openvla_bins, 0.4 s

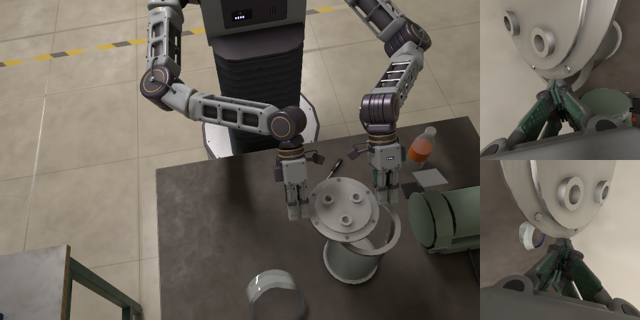R 148 132 1020, 15 95 26, 5 26 -97, 0. L 371 95 1024, 17 94 29, -5 -28 96, 0. Camera 1294, -9 -51 -86

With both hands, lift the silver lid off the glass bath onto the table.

92 113 141 128 128 128 1 92 113 141 128 128 128 0
